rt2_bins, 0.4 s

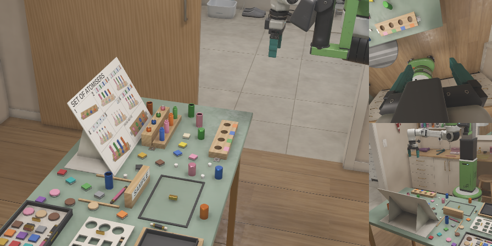R 622 -288 1134, 0 0 -100, 0 -100 0, 94. Base. Camera 395 1498 1804, 27 -83 -49, -95 -32 2

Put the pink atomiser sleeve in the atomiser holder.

0 128 128 128 128 128 128 0 134 127 128
